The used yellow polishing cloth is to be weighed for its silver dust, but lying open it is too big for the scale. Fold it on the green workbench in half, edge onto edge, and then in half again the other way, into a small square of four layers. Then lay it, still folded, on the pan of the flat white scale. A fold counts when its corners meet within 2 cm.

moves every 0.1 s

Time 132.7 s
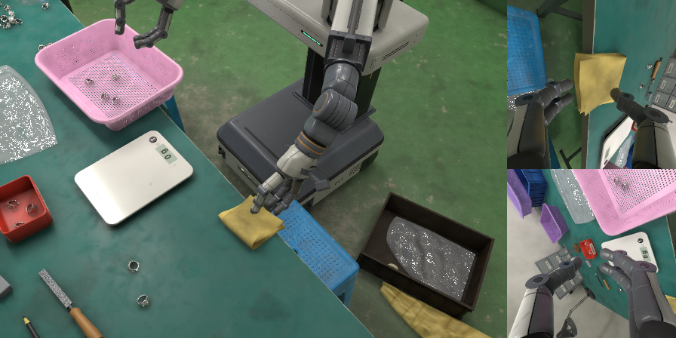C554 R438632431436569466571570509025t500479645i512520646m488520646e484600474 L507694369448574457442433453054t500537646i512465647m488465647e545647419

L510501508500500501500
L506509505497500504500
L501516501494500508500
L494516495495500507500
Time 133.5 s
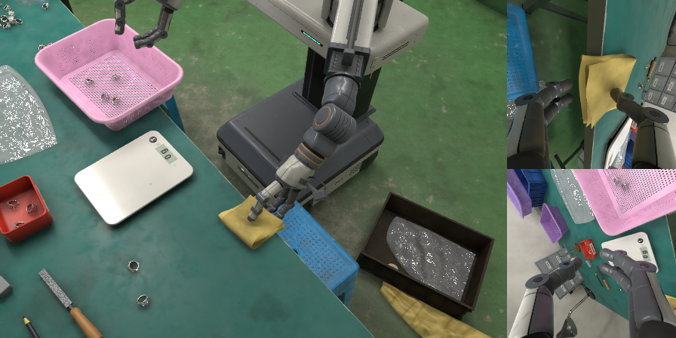C554 R438632431436569466571570509025t500479645i512520646m488520646e484600474 L504700367443567453448426458054t500537646i512465647m488465647e546655419

hold
hold
hold
L500495501t500495500i500506500m500505500
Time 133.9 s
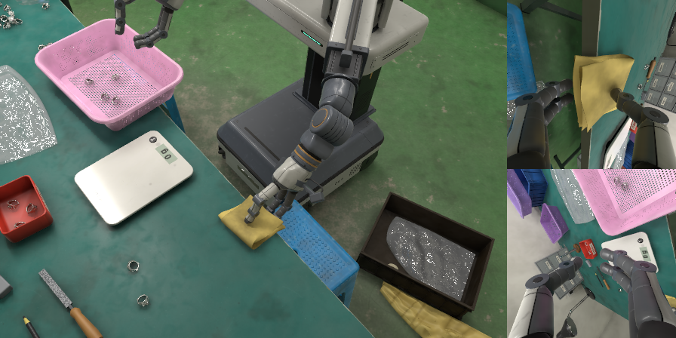C554 R438632431436569466571570509025t500479645i512520646m488520646e484600474 L503700366443567453448426458054t500536646i512465647m488465647e545655419

L501492501
L501491502t500495500m500505500
L502490502t500494500i500506500m500505500
L502490502t500494500i500506500m500505500
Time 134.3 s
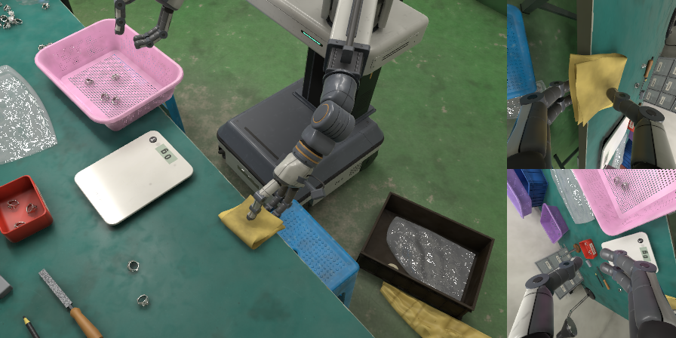C554 R438632431436569466571570509025t500479645i512520646m488520646e484600474 L504697366443567453448426458041t500529646i512472647m488471647e545653419

L502490502t500494500i500506500m500505500
L502490502t500494500i500506500m500505500
L502491502t500494500i500506500m500505500
L502494502t500494500i500506500m500505500
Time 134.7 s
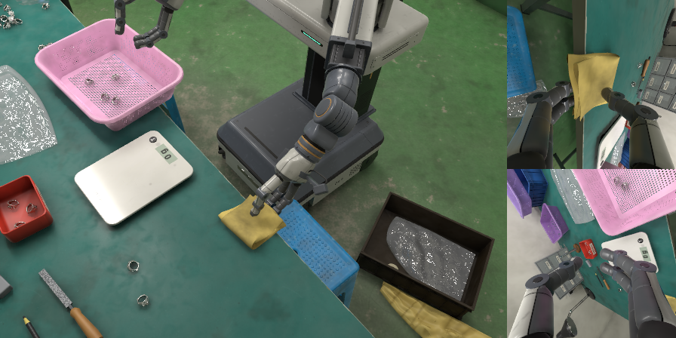C554 R438632431436569466571570509025t500479645i512520646m488520646e484600474 L504694367443567453448426458027t500522646i512480647m488477647e546650420

L502499502t500494500i500506500m500505500
L502501502t500494500i500506500m500505500
L502502502t500494500i500506500m500505500
L502501503t500494500i500507500m500505500
